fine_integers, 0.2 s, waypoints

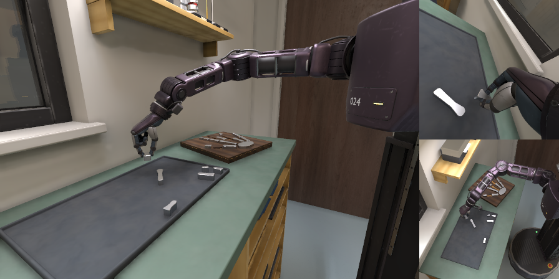R 639 -136 74, 0 0 -100, 95 32 0, 5, tips 13 25 105, 13 49 106, 5 37 58, -8 35 52, -18 33 47. Base. Camera 456 416 260, -1 -97 -26, -100 1 -2
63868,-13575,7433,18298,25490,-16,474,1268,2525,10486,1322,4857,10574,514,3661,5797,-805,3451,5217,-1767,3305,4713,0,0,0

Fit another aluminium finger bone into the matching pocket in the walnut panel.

59350,-18317,8159,14578,27800,5,0,1288,2954,10399,1355,4470,10454,510,3649,5769,-811,3469,5207,-1728,3300,4785,4,8,0
